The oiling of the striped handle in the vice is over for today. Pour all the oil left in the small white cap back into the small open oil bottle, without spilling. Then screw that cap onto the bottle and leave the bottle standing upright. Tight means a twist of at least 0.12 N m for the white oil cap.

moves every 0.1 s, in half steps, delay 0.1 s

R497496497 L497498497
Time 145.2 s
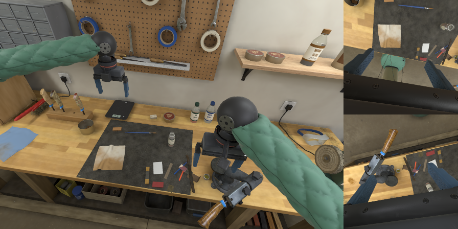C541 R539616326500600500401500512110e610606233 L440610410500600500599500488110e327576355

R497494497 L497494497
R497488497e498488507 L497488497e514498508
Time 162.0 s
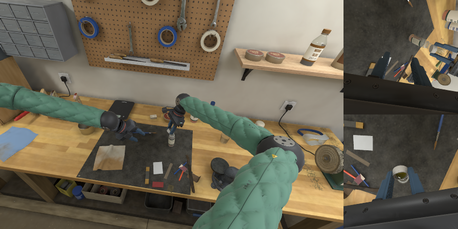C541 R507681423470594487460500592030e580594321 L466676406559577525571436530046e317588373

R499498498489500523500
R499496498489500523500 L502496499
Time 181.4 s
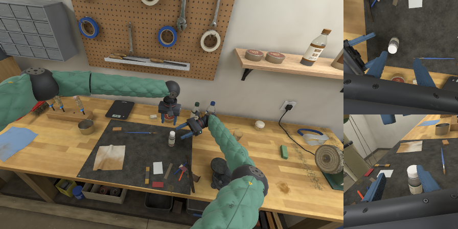C541 R520681420411524462461499592066e570629318 L504660419501600500402501519056e384582378

hold
hold
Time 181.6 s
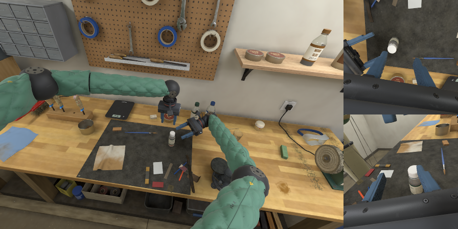C541 R520681420410524462461499592066e571629318 L504660420501600500402501519056e384582378

hold
hold
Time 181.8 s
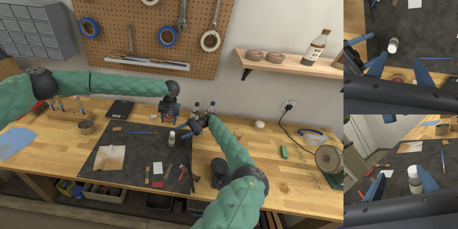C541 R520681421410524462461499592066e571629318 L504660420501600500402501519056e384582378

hold
R497496497 L497496497
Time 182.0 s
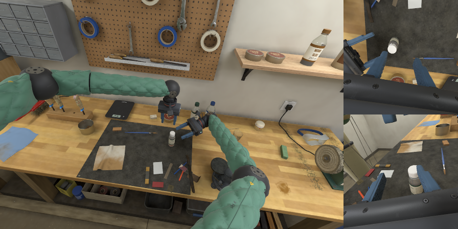C541 R520681420410524462461499592066e571629318 L504660419501600500402501519056e384581379

R495496498 L497496497
hold
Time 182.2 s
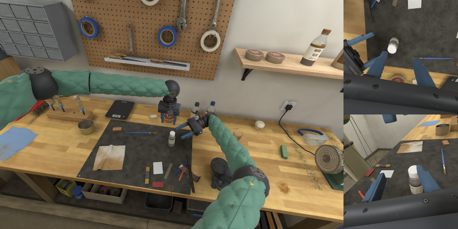C541 R520681420410524462461499592066e571629318 L504659419501600500402501519056e384581378

R497496497
hold
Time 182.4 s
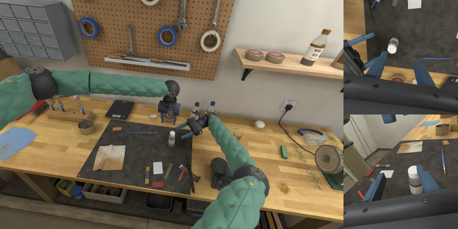C541 R520681420411524462461499592066e571629318 L504659419501600500402501519056e384581378

hold
hold
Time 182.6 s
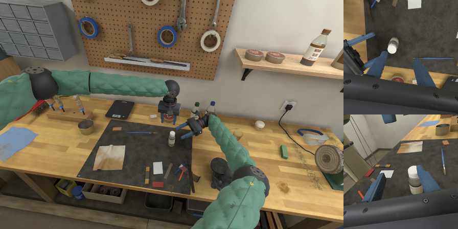C541 R520681420411524462461499592066e571629318 L504659419501600500402501519056e384581378

hold
hold
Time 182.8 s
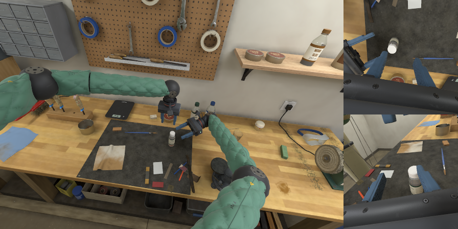C541 R520681420410524462461499592066e571629318 L504659419501600500402501519056e384581378

hold
hold
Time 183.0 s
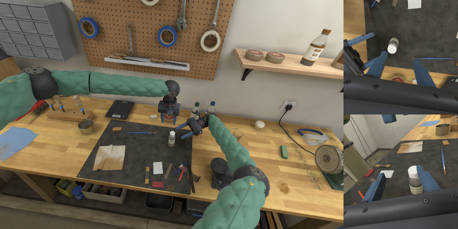C541 R520681420410524462461499592066e571629318 L504659419501600500402501519056e384581378

hold
hold
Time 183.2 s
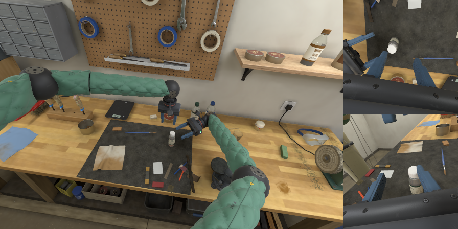C541 R520681420410524462461499592066e571629318 L504659419501600500402501519056e384581378

hold
hold
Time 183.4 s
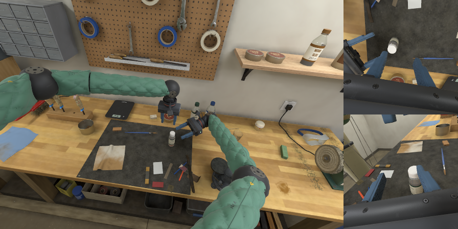C541 R520681420411524462461499592066e571629318 L504659419501600500402501519056e384581378

hold
hold
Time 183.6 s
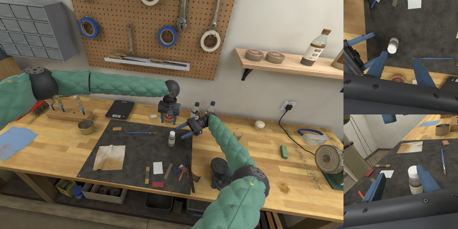C541 R520681420410524462461499592066e571629318 L504659419501600500402501519056e384581378

done
